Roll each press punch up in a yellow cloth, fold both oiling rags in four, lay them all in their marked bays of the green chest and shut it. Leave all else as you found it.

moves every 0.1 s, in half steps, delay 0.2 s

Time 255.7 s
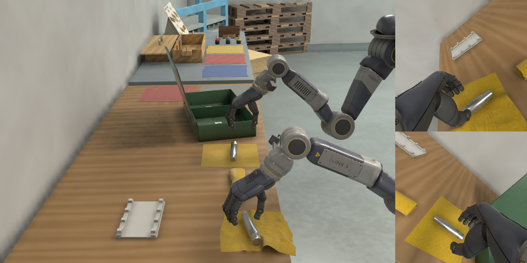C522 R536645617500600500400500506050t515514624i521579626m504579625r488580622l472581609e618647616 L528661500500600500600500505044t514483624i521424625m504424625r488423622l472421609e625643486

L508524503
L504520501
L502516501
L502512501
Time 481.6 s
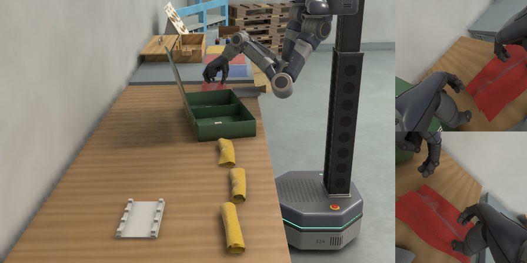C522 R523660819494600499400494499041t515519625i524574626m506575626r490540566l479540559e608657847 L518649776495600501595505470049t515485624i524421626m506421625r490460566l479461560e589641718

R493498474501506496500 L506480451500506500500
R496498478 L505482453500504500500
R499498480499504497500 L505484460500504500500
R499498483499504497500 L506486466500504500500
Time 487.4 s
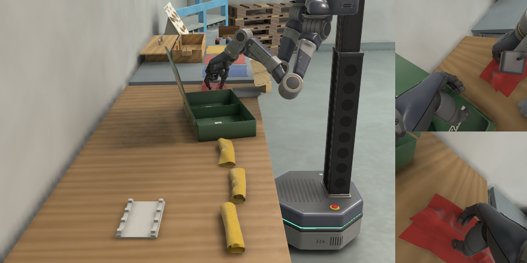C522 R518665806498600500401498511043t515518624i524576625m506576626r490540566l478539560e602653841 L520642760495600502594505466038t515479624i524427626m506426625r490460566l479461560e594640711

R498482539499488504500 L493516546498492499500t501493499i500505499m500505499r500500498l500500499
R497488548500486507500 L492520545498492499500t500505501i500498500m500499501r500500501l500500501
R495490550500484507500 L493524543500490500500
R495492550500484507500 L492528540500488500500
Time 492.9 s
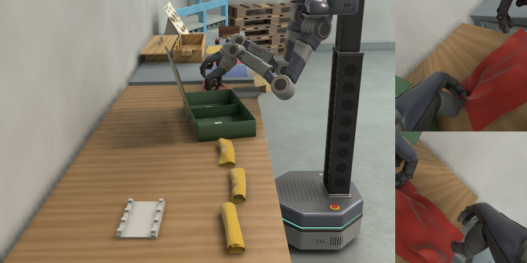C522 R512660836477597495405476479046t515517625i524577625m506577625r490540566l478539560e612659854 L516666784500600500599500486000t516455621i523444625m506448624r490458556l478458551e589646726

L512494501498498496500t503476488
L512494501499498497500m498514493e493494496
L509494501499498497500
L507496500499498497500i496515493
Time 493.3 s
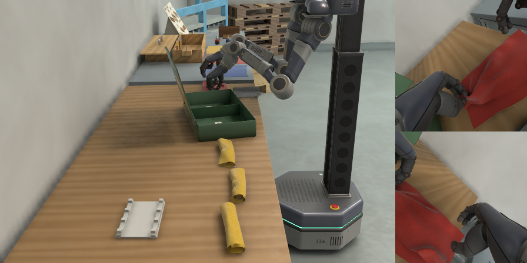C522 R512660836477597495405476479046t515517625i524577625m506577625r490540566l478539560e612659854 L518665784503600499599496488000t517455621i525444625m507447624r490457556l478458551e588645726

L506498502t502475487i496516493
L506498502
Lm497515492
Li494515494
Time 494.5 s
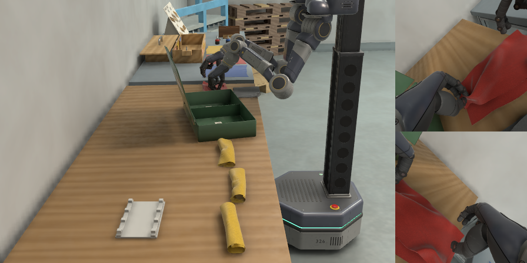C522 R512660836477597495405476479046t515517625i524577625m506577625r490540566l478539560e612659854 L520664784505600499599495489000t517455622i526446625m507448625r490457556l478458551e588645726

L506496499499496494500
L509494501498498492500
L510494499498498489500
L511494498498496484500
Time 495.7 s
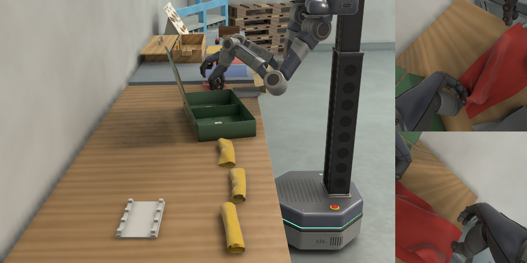C522 R512660836477597495405476479046t515517625i524577625m506577625r490540566l478539560e612659854 L523666783524597499597476498000t517455622i526446625m507448625r490457556l478458551e582642728

L500504500499500504500
hold
L500500500501500503500
hold
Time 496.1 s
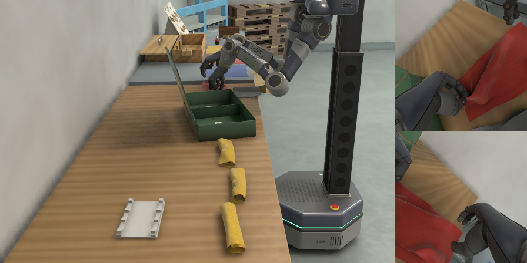C522 R512660836477597495405476479046t515517625i524577625m506577625r490540566l478539560e612659854 L522667783521598499598479498000t517455622i526446625m507448625r490457556l478458551e584643728

hold
L504498501499500504500t503474487i494514494
L504498501501500510500t501486493i496506496m499506495r500501502l500501501
L506498499501502513500t500507500i498494499m500491499r500502507l501502505
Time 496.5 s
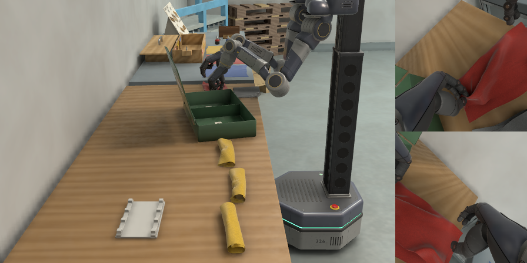C522 R512660836477597495405476479046t515517625i524577625m506577625r490540566l478539560e612659854 L522667783519598499598481498000t516455622i525446625m507448625r490457556l478458551e585643728

L507498500501502513500t499521502i500486500m500483500l500501505
L507498500499502512500t499524503i499486501m500482501r500501504l500501504
L506496502499502512500t499517502i500490501m500489501r500500502
Lt500506500i500497500r500500502l500500502
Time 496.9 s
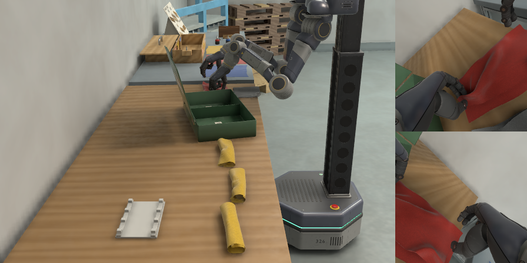C522 R512660836477597495405476479046t515517625i524577625m506577625r490540566l478539560e612659854 L523667783510599499599490496024t515471624i524433625m506433625r490459562l478460556e589646727

Lt500501500m500501500r500500502l501500502
Lm500501500r500500502
hold
Lt500499500r500501501l500500501
L503496499501500503500r500501501
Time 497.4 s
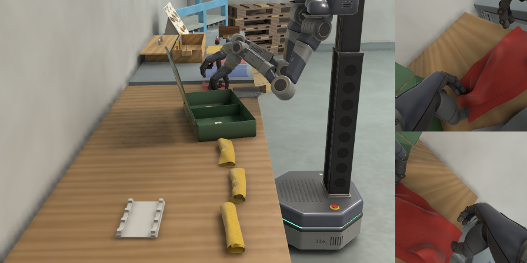C522 R512660836477597495405476479046t515517625i524577625m506577625r490540566l478539560e612659854 L523666783507600499600493496033t515477624i524430625m506430625r490459565l479460559e590647727

L504490498501502503500l500501501
L504484498501504503500e497494491
L504480498499506504500
L504480498501508506500
L505482496501508506500
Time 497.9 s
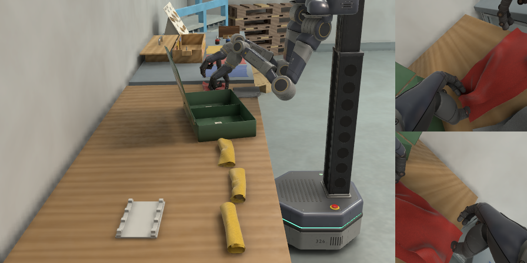C522 R512660836477597495405476479046t515517625i524577625m506577625r490540566l478539560e612659854 L523664783505600500600495494032t515477624i524430625m506430625r490460566l478461560e590646725

L504482498499506504500
L504484498501504503500
L503488499501502503500
L501492498501502503500
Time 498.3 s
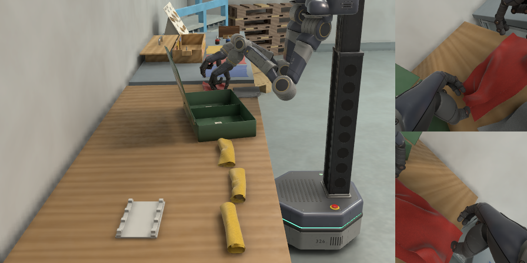C522 R512660836477597495405476479046t515517625i524577625m506577625r490540566l478539560e612659854 L523660782501600500599499489032t515477624i524430625m506430625r490460566l478461560e591646724

hold
hold
hold
L501502503500498500500
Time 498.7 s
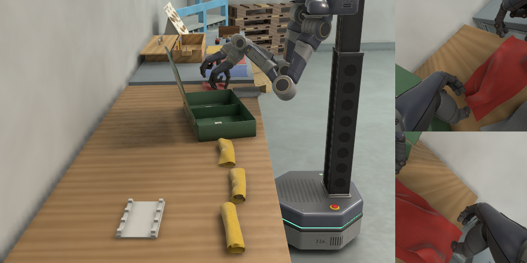C522 R512660836477597495405476479046t515517625i524577625m506577625r490540566l478539560e612659854 L523659782500600500599500487032t515477624i524430625m506430625r490460566l478461560e591646724

L498504506500496500500
L497506508500494500500
L495510511500494500500
L493514514500492500500
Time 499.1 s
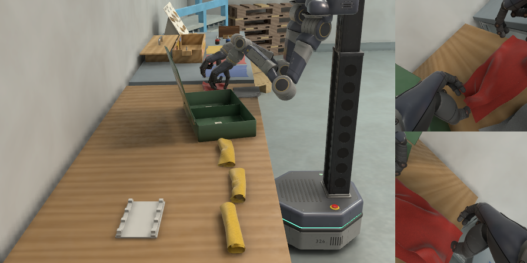C522 R512660836477597495405476479046t515517625i524577625m506577625r490540566l478539560e612659854 L522660783500600500600500490032t515477624i524430625m506430625r490460566l478461560e590646725

L493514514500488500500
L493516514500488500500
L493518514498490499500
L495518511500492500500
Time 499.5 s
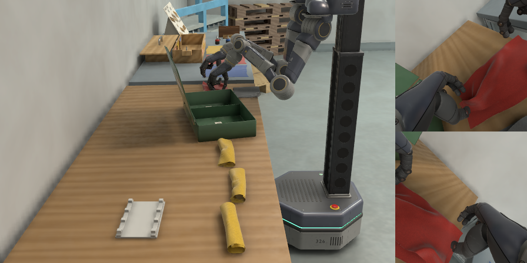C522 R512660836477597495405476479046t515517625i524577625m506577625r490540566l478539560e612659854 L520663786500600500600500498032t515477624i524430625m506430625r490460566l478461560e589646728

L498516506500496500500
L501516503
L502512501
L503506499
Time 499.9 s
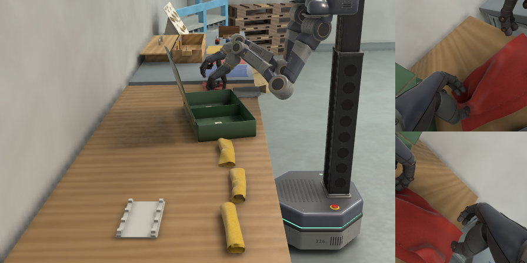C522 R512660836477597495405476479046t515517625i524577625m506577625r490540566l478539560e612659854 L519668788501600500600499501032t515477624i524430625m506430625r490460566l478461560e589647730

hold
hold
L502502501
L502504501
L502506501
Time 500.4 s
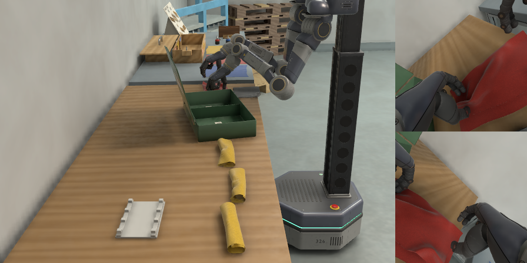C522 R512660836477597495405476479046t515517625i524577625m506577625r490540566l478539560e612659854 L520668788501600500600499501032t515477624i524430625m506430625r490460566l478461560e589647730

L503506499e499498494
L503506499
hold
L503508499
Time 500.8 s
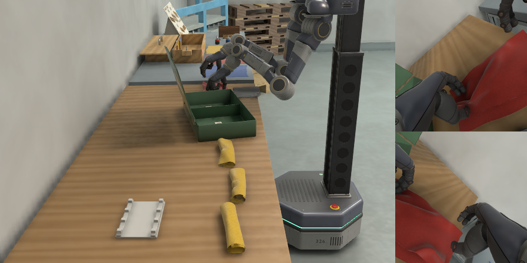C522 R512660836477597495405476479046t515517625i524577625m506577625r490540566l478539560e612659854 L519669788500600500600500501032t515477624i524430625m506430625r490460566l478461560e589647729

Lm500499501
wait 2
L497508501t499510501i500489501m500488501
L493508500t499512501i500487501m500487501
L491508499t500512500i500486500m500486501
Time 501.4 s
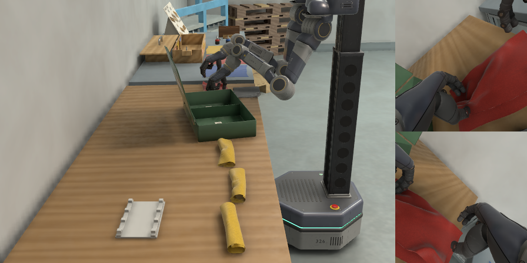C522 R512660836477597495405476479046t515517625i524577625m506577625r490540566l478539560e612659854 L519669788500600500600500501034t515478624i523429625m506429625r490460566l478461560e589647729

L491508499t500509500i501489500m500490501
Lt501506499i501491500m500492501
hold
Lt501499500i500497500m500496501
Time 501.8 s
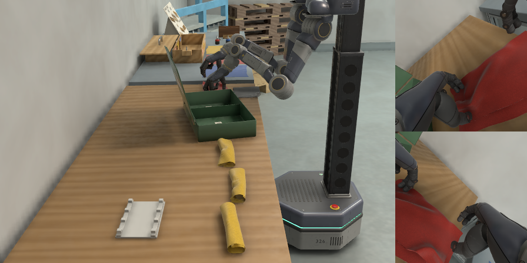C522 R512660836477597495405476479046t515517625i524577625m506577625r490540566l478539560e612659854 L517669788500600500600500501056t515489625i524418625m506419625r490460566l478461560e588646729

Lt500488500i500504500m500504500r500500499l501500499
L501508498t501484499i500507500m500506500r500500498l501500498
L498508499t500491499i500505500m500504500
L496508499t500504500i500498500m500497500r500499500l500499500
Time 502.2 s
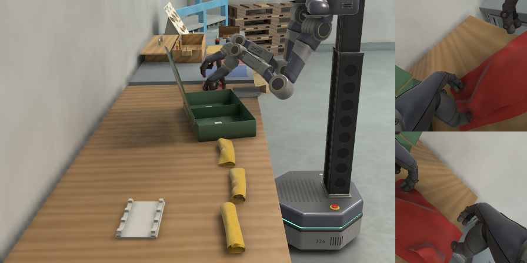C522 R512660836477597495405476479046t515517625i524577625m506577625r490540566l478539560e612659854 L517669788500600500600500501048t515482624i524419625m506420625r490460565l479461559e588646729

L496508499t500514501i500494500m500492501r500500502l500500501
L494508498t500514501i500492500m500491501
Lt500512500i500493500m500492501l500500501
Lt500509500i500495500
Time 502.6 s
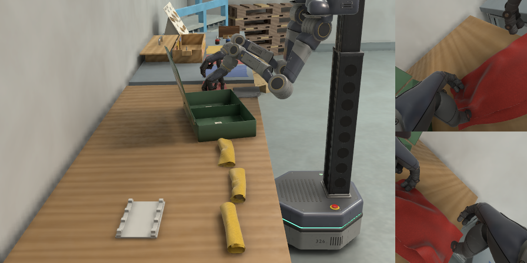C522 R512660836477597495405476479046t515517625i524577625m506577625r490540566l478539560e612659854 L515669788500600500600500501057t515488624i524416625m506417625r490460566l479461559e587646729

Li500496500m500493501
Li500496500
hold
L501500498i501499500m500497501
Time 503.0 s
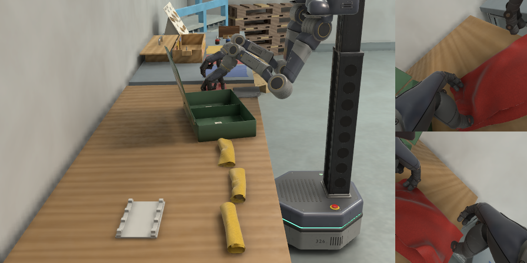C522 R512660836477597495405476479046t515517625i524577625m506577625r490540566l478539560e612659854 L515669788500600500600500501067t515496625i523413625m506415625r490460566l479461560e587646729

L501492498t500495500i500503500m500502500r500500499l500500499
L501480498t501487500i500507500m500506500r500500497l500500497
L502466497t501480499i499510500m500510499l501500497
L507454490500504500500t500502500i500498500m500497500r500500501l500500501
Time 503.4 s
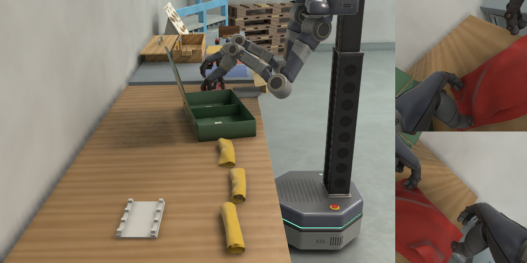C522 R512660836477597495405476479046t515517625i524577625m506577625r490540566l478539560e612659854 L515668787501600500600499501060t515491625i524416625m506416625r490460565l478461558e586645729

L511450481501508503500l500500502
L512452472501512503500e502488472
L514456464501516503500
L514456461501518503500
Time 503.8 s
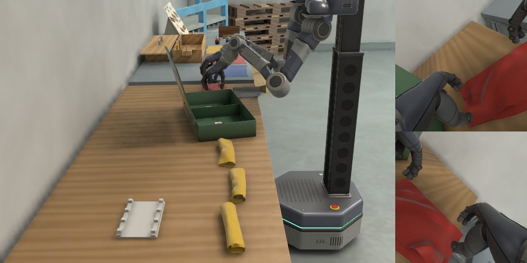C522 R512660836477597495405476479046t515517625i524577625m506577625r490540566l478539560e612659854 L517658783500600500600500496063t515492625i524414625m506414625r490460566l478461559e585643726

L515458460501516503500
L513462458499516504500
L511464455501518503500
L508470452501518503500
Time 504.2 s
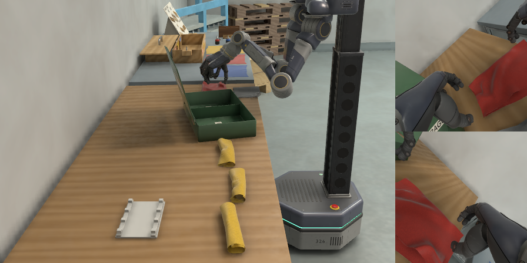C522 R512660836477597495405476479046t515517625i524577625m506577625r490540566l478539560e612659854 L520648773496600500598504481064t515493625i524414625m506414625r490460566l478461559e589642719

L506478451501516503500
L505484457500514500500e516492472
L504486462500512500500
L502488468500510500500
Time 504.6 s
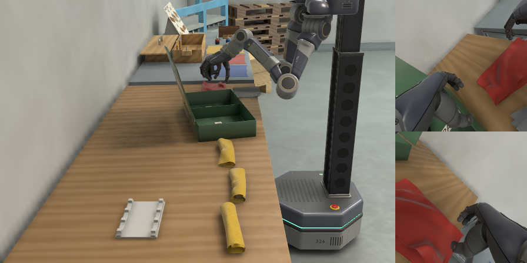C522 R512660836477597495405476479046t515517625i524577625m506577625r490540566l478539560e612659854 L520644764495600501595505471064t515493625i524414625m506414625r490460566l478461559e593641713

L502490475502508501500
L501494481500506500500
L502496487500504500500
L503496492
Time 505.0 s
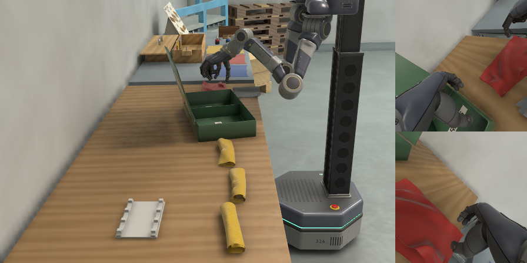C522 R512660836477597495405476479046t515517625i524577625m506577625r490540566l478539560e612659854 L520642758495600502593505464064t515493625i524414625m506414625r490460566l478461559e595640710

hold
hold
R506500499501502498500
R508502496501502496500
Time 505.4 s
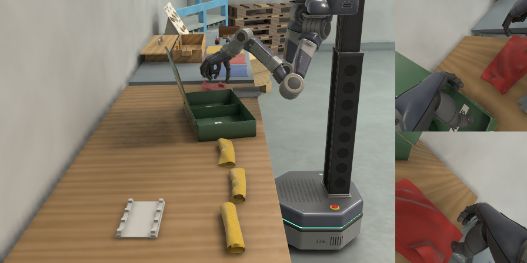C522 R512660836477597495405476479046t515517625i524577625m506577625r490540566l478539560e612659854 L520641757495600502593505464064t515493625i524414625m506414625r490460566l478461559e596640710

R512504493502504494500
R514508493501506491500
R519510489502506487500
R521510487503506485500
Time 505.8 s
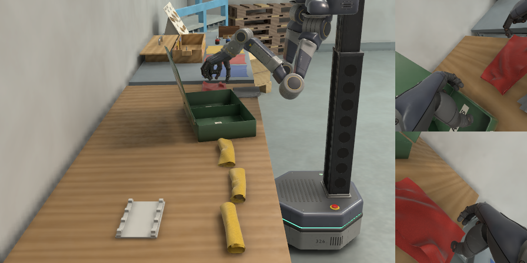C522 R514661835481598496404481481046t515517625i524577625m506577625r490540566l478539560e612659853 L520641757495600502593505464064t515493625i524414625m506414625r490460566l478461559e596640710

R521510487503506485500
R519512489503506485500
R516516491503506485500
R511518495502504487500
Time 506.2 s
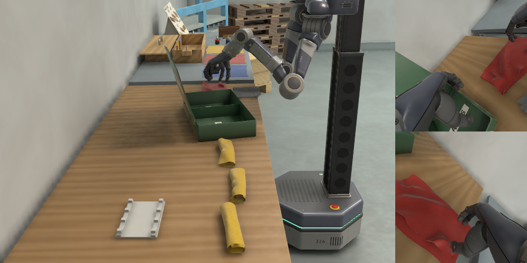C522 R519664832492600499401492486046t515517625i524577625m506577625r490540566l478539560e611658852 L520641757495600502593505464064t515493625i524414625m506414625r490460566l478461559e596640710

R506518499501502491500
R504514501500502493500
hold
R502502501
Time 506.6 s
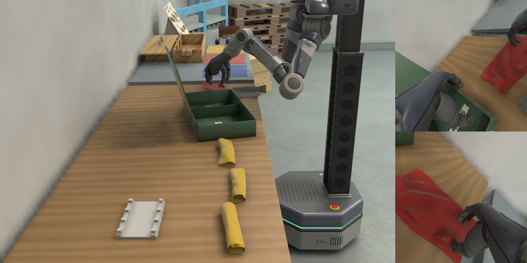C522 R520668831501600500401501488046t515517625i524577625m506577625r490540566l478539560e609658851 L520641757495600502593505464064t515493625i524414625m506414625r490460566l478461559e596640710

R502500501
hold
hold
R502502501
R502504501
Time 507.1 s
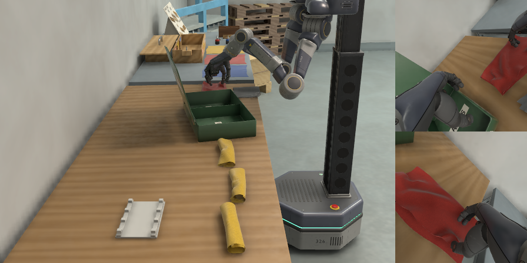C522 R520668831501600500401501488046t515517625i524577625m506577625r490540566l478539560e609658851 L520641757495600502593505464064t515493625i524414625m506414625r490460566l478461559e596640710

R502506501
R502504501
R503504502
R503506502
